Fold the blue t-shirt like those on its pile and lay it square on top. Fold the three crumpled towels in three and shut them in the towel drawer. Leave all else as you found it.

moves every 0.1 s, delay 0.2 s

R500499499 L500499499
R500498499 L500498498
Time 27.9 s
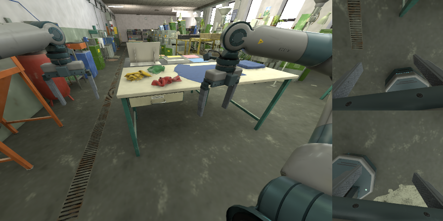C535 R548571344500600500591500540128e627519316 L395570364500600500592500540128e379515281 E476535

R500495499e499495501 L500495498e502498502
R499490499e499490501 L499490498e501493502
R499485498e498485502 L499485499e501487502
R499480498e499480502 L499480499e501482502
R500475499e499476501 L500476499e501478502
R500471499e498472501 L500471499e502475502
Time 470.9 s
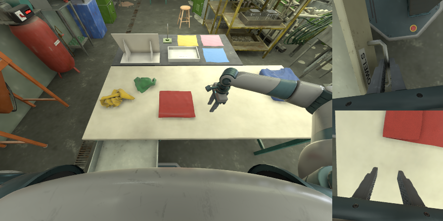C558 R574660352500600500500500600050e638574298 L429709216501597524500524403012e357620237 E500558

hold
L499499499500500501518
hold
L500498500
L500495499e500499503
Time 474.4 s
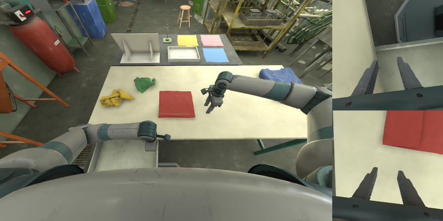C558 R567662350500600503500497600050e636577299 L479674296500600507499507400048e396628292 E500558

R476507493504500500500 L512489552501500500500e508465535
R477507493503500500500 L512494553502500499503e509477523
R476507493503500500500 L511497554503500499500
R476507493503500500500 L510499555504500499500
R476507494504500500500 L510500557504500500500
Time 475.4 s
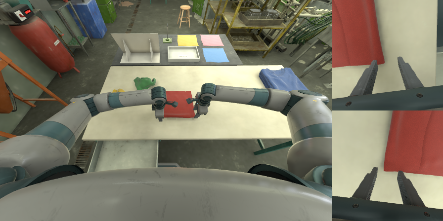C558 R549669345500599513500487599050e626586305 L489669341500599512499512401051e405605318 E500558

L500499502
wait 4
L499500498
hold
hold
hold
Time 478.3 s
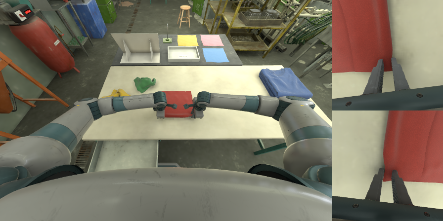C558 R547682349500598520500480598021e623593304 L489682349500598520499520402020e407609316 E500558

R499499500
R499499500500500500490 L499499499501500500490
R500499499500500500490 L499499499500500500490
R500499499500500500492 L499499499500500500497
hold
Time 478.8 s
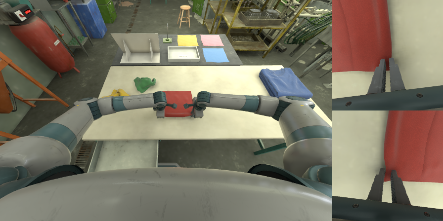C558 R547681350500598521500479598011e623594304 L489681350500598521499521402010e407609316 E500558

R499500499500500500497 L500499500500500500504
hold
L500500499500500500495
hold
hold
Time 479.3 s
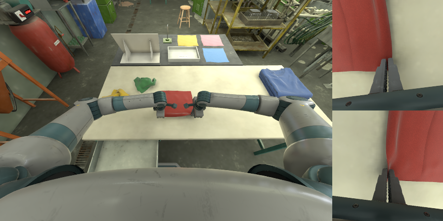C558 R547681350500598521500479598005e623593304 L489681350500598520499520402002e407609317 E500558

R500501498500500500490
hold
hold
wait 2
L499494500
L499489500498500500530
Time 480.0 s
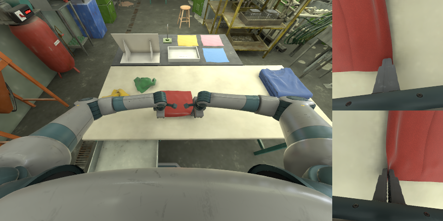C558 R547681350500598521500479598004e623593304 L489681350500598521499521402000e407609316 E500558

L500487498
L500490495497500500540
L500496490496500500523
L499501488495500500500
L499506490
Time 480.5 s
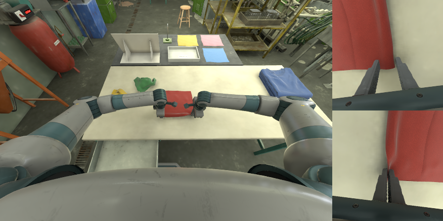C558 R547681350500598521500479598004e623593304 L489678349500598518499518402050e407608317 E500558

L499510494
L500512497
L500511499
hold
hold
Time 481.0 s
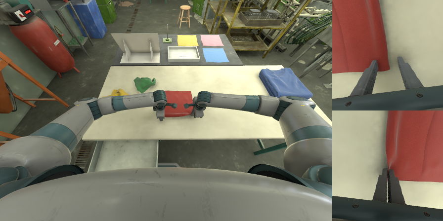C558 R547681350500598521500479598004e623593304 L489682346500599514499514401050e407609317 E500558

L500501501
L499501503501500500494
L499501505502500500500
L499501506503499500492
L499500507503499500500
L500500505503500500492
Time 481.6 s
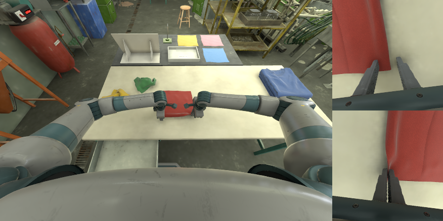C558 R547681350500598521500479598004e623593304 L489682347500599514499514401045e407610317 E500558

L500500505503500500500
L500499505503500500492
L499499505
L499499505502500500500
hold
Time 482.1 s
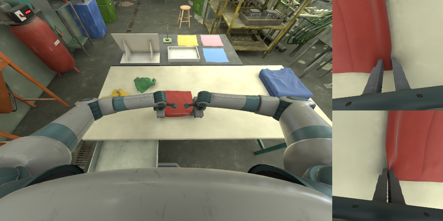C558 R547681350500598521500479598004e623593304 L489682350500598519500519402021e407610316 E500558

hold
hold
L499500500501500500490
L499500500501500500490
L500500499500500500490
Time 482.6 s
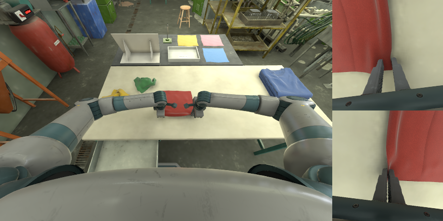C558 R547681350500598521500479598004e623593304 L489682351500598520500520402021e407609317 E500558

L500500499500500500496
hold
hold
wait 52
R499498499497500500500 L499497499498500499500
R499494499495500500500 L499493499496500499500
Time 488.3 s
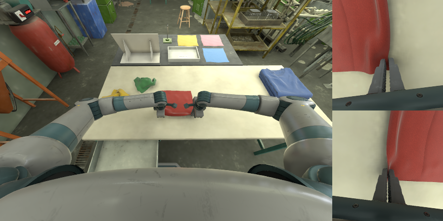C558 R547681350500598521500479598004e623593304 L489682351500598521500521402008e407609317 E500558

R499489500494500500500e496489510 L499488499494500500500e501489508
R500485501494500500500 L499484499493500500500
R500482502495500500500 L499481499494500500495
R499481502495500500500 L499480499495500500500
R499480502496500500500 L499479500496500500500
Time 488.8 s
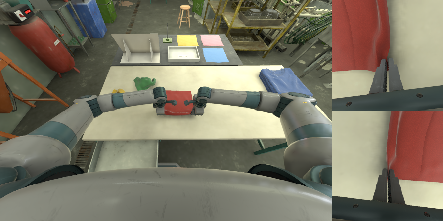C558 R547678350500599514500486599004e622590306 L489678351500599515500515401006e407607318 E500558

R499481502497500499500 L499480501497500500500
R499481502497500499500 L499480501497500500500
R499482502497500500500 L499480501497500500500
R499484501497500500500 L499483501
R500487501 L500488500498500500500
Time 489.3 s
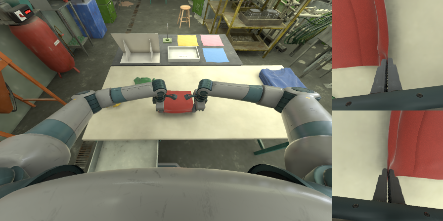C558 R547670351500600509500491600004e622586308 L489670352500600509500509400003e407602321 E500558

L500493500
hold
L499498499
R499499499
hold
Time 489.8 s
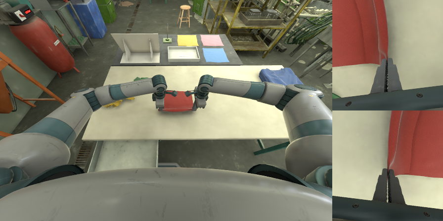C558 R547666352500600507500493600004e622584309 L489666352500600507500507400003e408600322 E500558

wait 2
R499492498 L499492499
R499483498499500500500 L499483498
R498473496 L498473497499500500500
R498465495 L498466495
R497459493498500500500 L496460492498500500500
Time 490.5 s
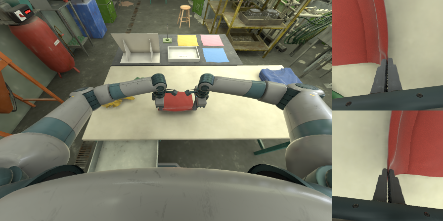C558 R547663352500600507500493600004e622583310 L489663352500600507500507400003e407599323 E500558

R495455491 L495456491
R493454489 L493454489e492473510
R491454486 L491454486498500500500e489464512
R488455483498500499500 L488454483e486458512
R485455480 L485455480e484453511
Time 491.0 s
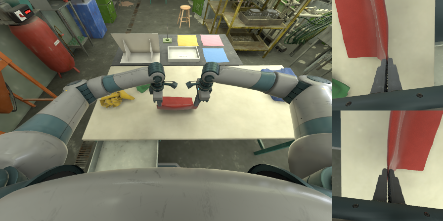C558 R545646349499600506500494600004e624575311 L487646349500600506500506400003e405592326 E500558

R483457478 L483457478498500500500e482458507
R483459477498500500500e490479513 L482459476e481459504
R482462475 L481462474498500500500e481462501
R481464473497500500500 L481464473497500500500e481465499
R480466470 L480466471
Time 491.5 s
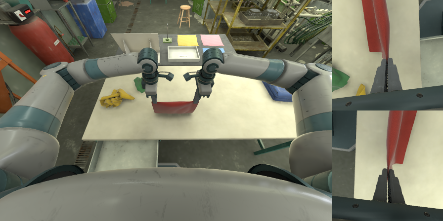C558 R539628341500600504500496600004e621567316 L481628341500600505500505400003e398574330 E500558

R479468469497500500500 L479468470497501500500e479470495
R479472469 L479471470e479467494
R480475471498500500500 L480475471497500501500e480470494
R483481475498501500500 L484481475
R487486481 L488487480
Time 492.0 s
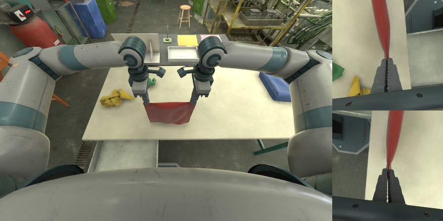C558 R531615329500600502500498600004e615559322 L472615329501600502499502400003e389560329 E500558

R492492488 L493492488
R497496494499500500500 L496496494499500500500
hold
hold
hold
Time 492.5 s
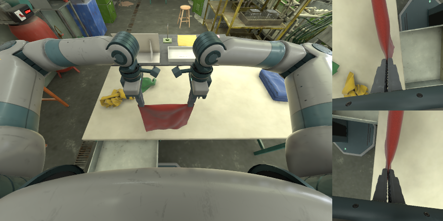C558 R527610323500600500501500600004e610556325 L468610323500600500500500400003e385554327 E500558

hold
hold
hold
hold
B500500501
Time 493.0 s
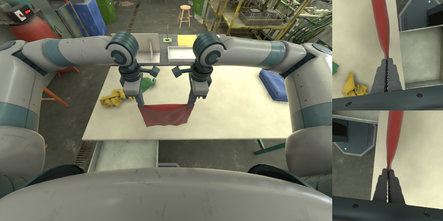C558 R527610323500600500501500600004e610556325 L468610323500600500500500400003e384554327 E500558

B500498505
B500495512
B500492520
B499489527
B499487533
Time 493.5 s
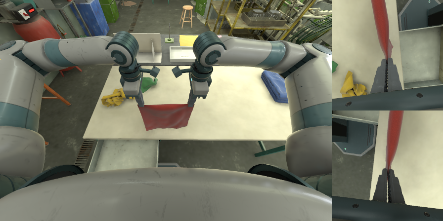C558 R527610323500600500501500600004e611556324 L468610323500600500500500400003e385554328 E500558

R500499498 B500485539
B500482545
B500480551
L501499499 B500478557
B500476562
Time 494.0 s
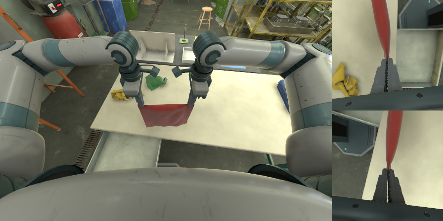C558 R527610323500600500501500600004e611556323 L468610323500600500499500400003e386554329 E500558

B499473567
B500472571
B500471575
B500470578
B500468580
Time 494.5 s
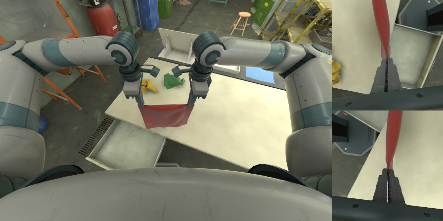C558 R527610323500600500501500600004e611556322 L468610323500600500499500400003e386554330 E500558

B501468582
B501467584
B501467585
B500467585
B500467585
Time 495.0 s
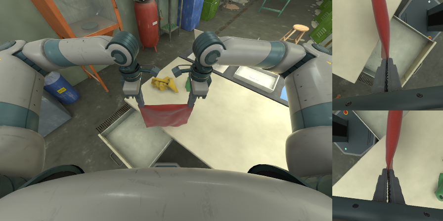C558 R527610323500600500501500600004e611556322 L468610323500600500499500400003e386554331 E500558

B501467584
B501467583
B500468581
B500470578
B501471575
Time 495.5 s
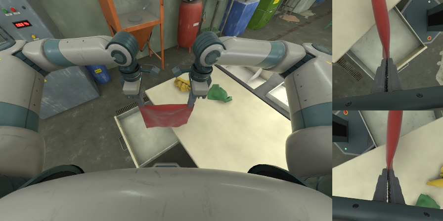C558 R527610323500600500501500600004e611556322 L468610323500600500499500400003e386554330 E500558

B500472571
B500473567
B500476563
B500478558
B499480552
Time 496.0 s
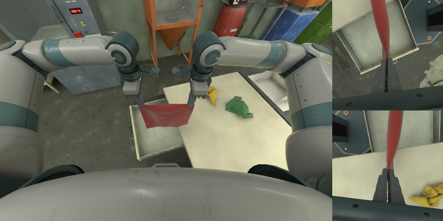C558 R527610323500600500501500600004e611556323 L468610323500600500499500400003e386554330 E500558

B500481546
B500484540
B500487534
B499489528
B499492521
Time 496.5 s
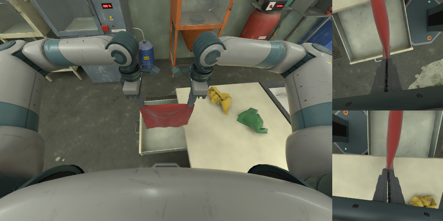C558 R526610323500600500501500600004e610556324 L468610323500600500499500400003e385554328 E500558

B500495513
B500498506
hold
hold
hold
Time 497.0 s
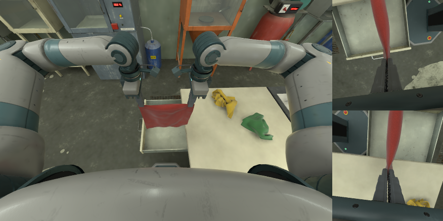C558 R527610323500600500501500600004e610556325 L468610323500600500499500400003e384554327 E500558

hold
hold
hold
hold
hold
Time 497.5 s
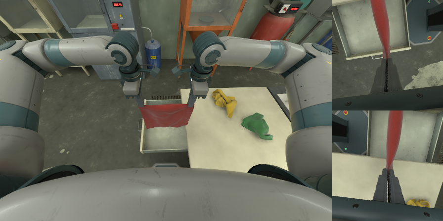C558 R527610323500600500501500600004e610556325 L468610323500600500499500400003e384554327 E500558

hold
hold
hold
hold
hold
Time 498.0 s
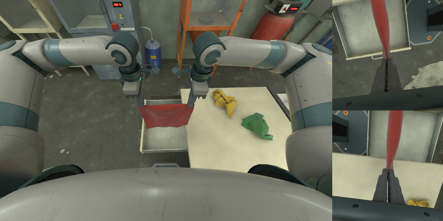C558 R527610323500600500501500600004e610556325 L468610323500600500499500400003e385554327 E500558

R498504500 L498504499
R496510502500499500500 L495510500
R493518504 L493518500500499500500
R491524505500498500500 L491524501500498500500
R491529505 L491529502
R493533504501497500500 L493533502501498500500
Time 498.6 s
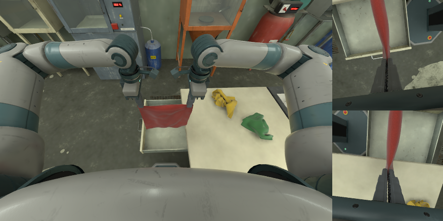C558 R525613324500600500501500600004e609558326 L467613324500600500500500400003e383556326 E500558

R496535502 L495535502
R498536500502499500500 L498536502502499500500
R499536499 L499536502
R500536498502500500500 L500536502502500500500
R500533498502500501500 L500534501502500500500
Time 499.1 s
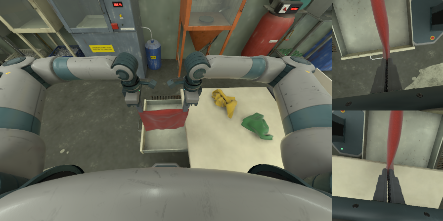C558 R523627326500600500498500600004e607567325 L464627325500600500502500400003e380565323 E500558

R501530498502500501500 L500530501
R501524498502500500500 L500524500502499500500
R501519497502499500500 L500518500
R500511498 L500511500
L500505499501500500500
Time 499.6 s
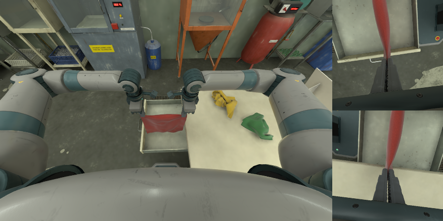C558 R523641326500600502499498600004e607576323 L464641326500600502502502400003e380574320 E500558

hold
hold
hold
R500502495501500500500 L501501495501500500500
R500504492502500500500 L501504492502500500500
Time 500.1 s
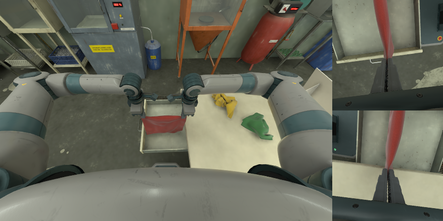C558 R523644325500600504498496600004e608578322 L464644326500600503502503400003e380576320 E500558

R500508487504500500500 L501508487504500500500
R500510484505500500500 L501511483505500500500
R500514481505500500500 L501514479505500500500
R501516479505500500500 L500516477505500500500
R501518478505500500500 L500517477505499500500
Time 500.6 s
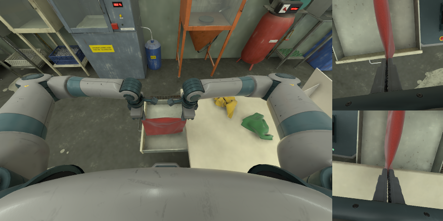C558 R523646322500600507498493600004e607581321 L464646323500600507502507400003e380578319 E500558

R501518478505500500500 L501519477505500500500
R501519479504500500500 L501519477504500500500
R501519479504500500500 L501520477504500500500
R501520479 L501519477e505518494
R500520479503499500500 L501520477503500500500
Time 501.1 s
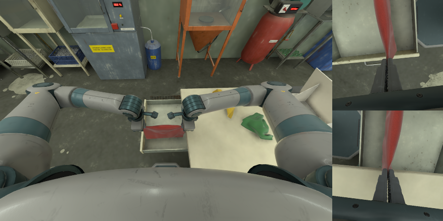C558 R523654314500599514498486599004e606589319 L465654314500599514502514401003e381587316 E500558

R501520478 L501520477
R501520478 L501520477
R501521478501500500500 L500521477
R500521478 L500521477
R500522479 L500522478
